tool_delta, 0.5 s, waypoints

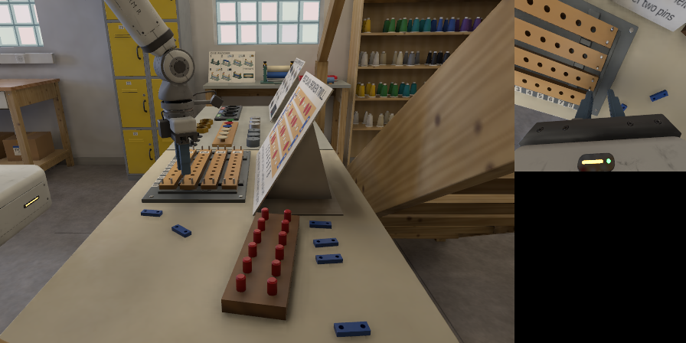R -171 269 756, 1 100 1, 42 1 -91, 27. Camera 348, 0 35 94, 100 1 0

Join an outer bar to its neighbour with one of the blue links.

R421549511499499563500
